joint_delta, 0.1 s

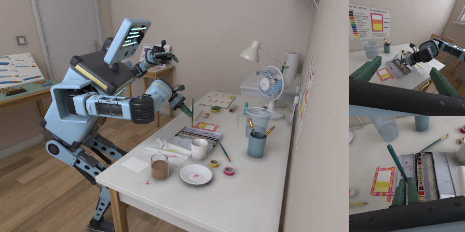R joints 128 19 -88 111 -135 98 97, 586 -41 116, 73 -9 -67, -14 -99 -2, 6. L joints 48 82 26 133 -51 45 -20, 418 236 342, 48 -86 -19, -88 -48 -6, 110. Torso joints 241. Base. Camera 674 -1133 573, -14 91 -39, 99 15 -1

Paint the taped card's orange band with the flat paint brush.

R491420506376480493523494 L500499500500500500500500 B500500500
